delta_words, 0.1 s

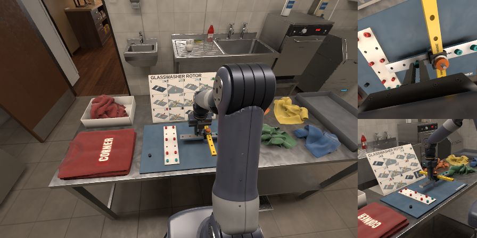R 102 608 505, 0 100 0, 100 0 10, 13. Base. Head -6 45. Camera 706, 0 71 71, 100 0 0

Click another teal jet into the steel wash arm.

R right 1 down 4 away 1 tipaway 0 close 12 B500500500
